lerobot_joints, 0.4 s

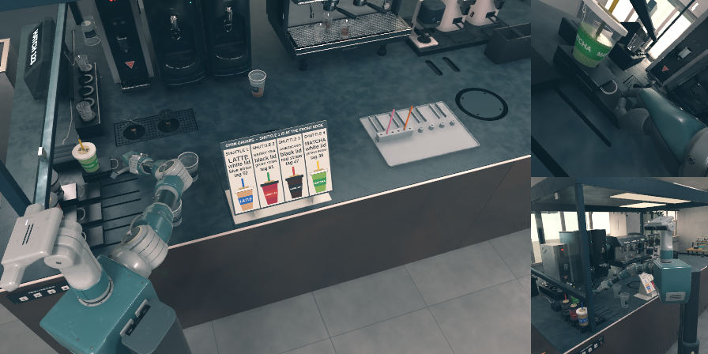R joints 55 64 -86 52 47 -13 57, 599 -612 29, 21 -10 -97, 86 -46 24, 0, tips 33 78 95, 29 110 122, 5 40 64, -10 37 59, -22 38 55. Torso joints 853. Base. Camera -494 189 1438, 30 -57 -77, -88 -47 0
{"j1.pos": 55.0, "j2.pos": 64.2, "j3.pos": -86.0, "j4.pos": 51.6, "j5.pos": 46.8, "j6.pos": -13.4, "j7.pos": 57.0, "grip.pos": 0, "thumb_x.pos": 33.1, "thumb_y.pos": 77.7, "thumb_z.pos": 94.8, "index_x.pos": 29.2, "index_y.pos": 109.9, "index_z.pos": 121.7, "middle_x.pos": 5.1, "middle_y.pos": 40.0, "middle_z.pos": 64.2, "ring_x.pos": -10.0, "ring_y.pos": 37.4, "ring_z.pos": 58.7, "little_x.pos": -22.2, "little_y.pos": 37.8, "little_z.pos": 54.8, "t1.pos": 853.1, "forward.pos": 0.0, "left.pos": 0.0, "turn_left.pos": 0.0}

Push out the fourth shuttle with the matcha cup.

{"j1.pos": 58.0, "j2.pos": 58.0, "j3.pos": -87.5, "j4.pos": 47.2, "j5.pos": 49.8, "j6.pos": -14.1, "j7.pos": 52.6, "grip.pos": 0, "thumb_x.pos": 32.9, "thumb_y.pos": 78.2, "thumb_z.pos": 95.1, "index_x.pos": 29.1, "index_y.pos": 109.9, "index_z.pos": 121.7, "middle_x.pos": 5.0, "middle_y.pos": 39.4, "middle_z.pos": 64.4, "ring_x.pos": -10.0, "ring_y.pos": 37.5, "ring_z.pos": 59.4, "little_x.pos": -22.0, "little_y.pos": 37.9, "little_z.pos": 54.8, "t1.pos": 853.1, "forward.pos": -0.1, "left.pos": 0.0, "turn_left.pos": -0.1}
